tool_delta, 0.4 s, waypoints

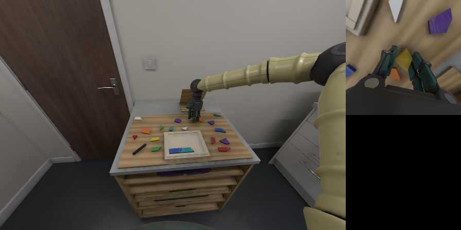R 145 485 647, 0 100 0, -43 0 90, 39. Base. Camera 531, 0 58 82, 100 0 0

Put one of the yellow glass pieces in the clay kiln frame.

R527491460500500567490 B500500500
